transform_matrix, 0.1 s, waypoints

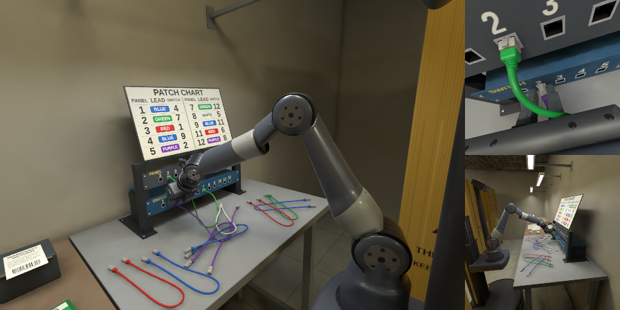R 690 148 943, 70 1 -72, 0 -100 -1, 17. Base. Camera -25 585 1298, 66 -71 -22, -74 -68 -3
matrix: 0.718 0.000 0.696 0.690 -0.009 -1.000 0.009 0.148 0.696 -0.013 -0.718 0.943; gripper: 0.017
base: 0.000 0.000 0.000

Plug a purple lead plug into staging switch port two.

matrix: 0.724 -0.008 0.690 0.684 -0.007 -1.000 -0.005 0.147 0.690 -0.001 -0.724 0.941
